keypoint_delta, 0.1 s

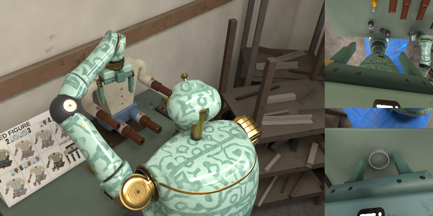R 122 1251 1252, 0 100 0, -51 0 -86, 66. L -151 756 1053, 0 100 0, 81 0 59, 110. Base. Camera 1268, 1 61 79, 100 -2 0

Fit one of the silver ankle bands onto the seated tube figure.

R500500499490500483511500519 L500500500 B500500500
